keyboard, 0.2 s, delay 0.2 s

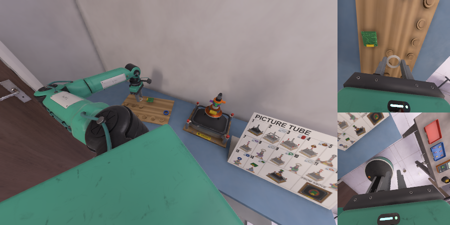R 495 305 -123, 1 100 0, 65 -1 -76, 18. L -213 528 635, 1 100 0, -23 1 -97, 40. Base. Head 59 47. Camera 644, 0 73 68, 100 0 0

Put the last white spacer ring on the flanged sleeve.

L> d42 r18 s13 q4 x10
